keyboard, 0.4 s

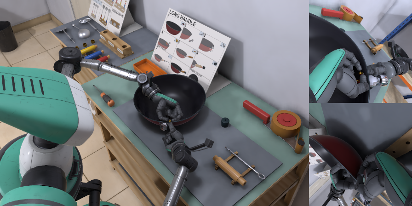R -10 868 806, -39 -28 88, 11 93 34, 0, tips 18 36 107, 20 55 108, 6 45 63, -10 43 56, -22 41 51. L -5 867 810, 1 39 -92, -98 -18 -8, 8, tips 21 -29 107, 19 -58 108, 7 -45 63, -10 -43 56, -22 -42 51. Base. Camera 952, -5 68 73, 100 8 0

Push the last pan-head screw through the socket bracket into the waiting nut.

L> a3 w1 q10 j29 x2 thumb -1 -2 0 index 0 -2 0 middle 0 1 5 ring 0 2 4 little 0 1 1
